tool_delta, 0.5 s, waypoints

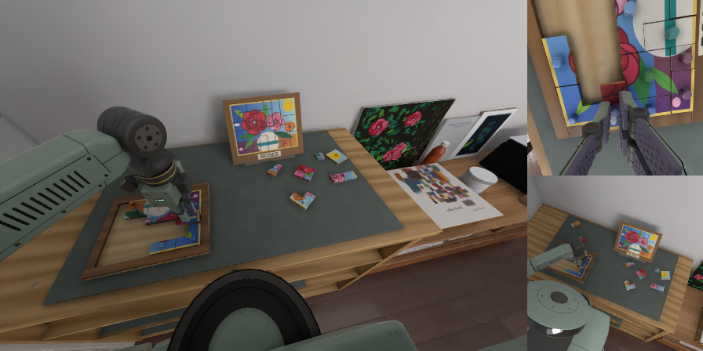R -204 402 240, 0 100 0, -8 0 100, 9. Base. Camera 466, 0 73 68, 100 0 0

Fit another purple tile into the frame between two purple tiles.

R500499520500500499510 B500500500
